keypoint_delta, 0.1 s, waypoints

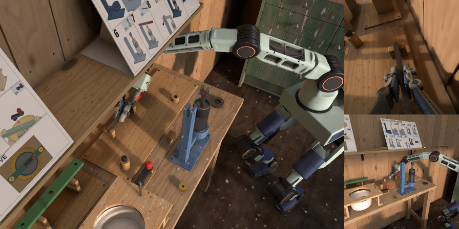R -150 961 792, -37 63 -68, -88 0 48, 9. Base. Camera 999, 4 77 64, 100 -5 0

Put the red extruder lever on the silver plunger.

R500484500492501505508501495 B500501500
